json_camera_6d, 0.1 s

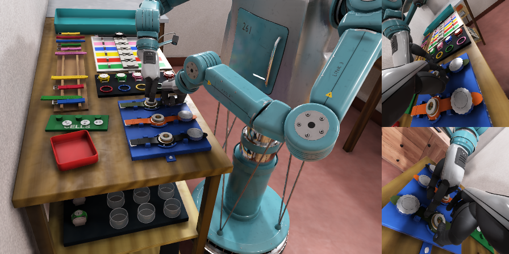R -119 -89 896, -11 81 57, 11 58 -80, 21, tips 16 22 106, 17 72 107, 6 44 75. L -55 -44 873, -13 79 60, 66 52 -55, 0, tips 33 -78 94, 29 -111 121, 5 -40 64. Base. Camera 1297, 11 -81 -57
{"right": {"position": [-0.119, -0.089, 0.896], "rotation": [0.988, 0.021, 0.156, 0.114, 0.584, -0.804], "gripper": 0.021, "thumb": [0.016, 0.022, 0.106], "index": [0.017, 0.072, 0.107], "middle": [0.006, 0.044, 0.075]}, "left": {"position": [-0.055, -0.044, 0.873], "rotation": [0.744, -0.318, 0.588, 0.655, 0.521, -0.547], "gripper": 0.000, "thumb": [0.033, -0.078, 0.094], "index": [0.029, -0.111, 0.121], "middle": [0.005, -0.040, 0.064]}, "base": [0.000, 0.000, 0.000]}

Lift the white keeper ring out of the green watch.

{"right": {"position": [-0.120, -0.084, 0.899], "rotation": [0.988, 0.020, 0.155, 0.114, 0.584, -0.804], "gripper": 0.021, "thumb": [0.016, 0.022, 0.106], "index": [0.017, 0.072, 0.107], "middle": [0.006, 0.044, 0.075]}, "left": {"position": [-0.055, -0.036, 0.876], "rotation": [0.742, -0.317, 0.591, 0.662, 0.487, -0.570], "gripper": 0.000, "thumb": [0.033, -0.078, 0.094], "index": [0.027, -0.103, 0.123], "middle": [0.005, -0.040, 0.064]}, "base": [0.000, 0.000, 0.000]}
